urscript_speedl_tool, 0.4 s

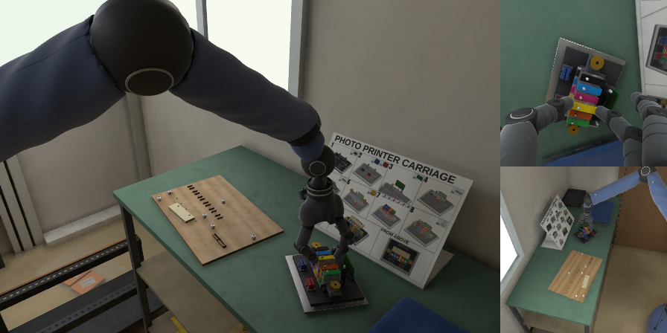R 182 644 738, 13 99 -2, 91 -11 39, 66, tips 0 -28 176, 15 90 178, -15 31 181. Base. Camera 736, 0 47 88, 100 1 0

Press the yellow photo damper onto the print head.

speedl(in_tool([-0.003, 0.001, 0.003, 0.02, 0.04, 0.00]), a=5)
rq_move(170)
set_thumb([0.000, 0.000, 0.000])
set_index([0.000, 0.000, 0.000])
set_middle([0.000, 0.000, 0.000])
set_base([0.000, 0.000, 0.000])
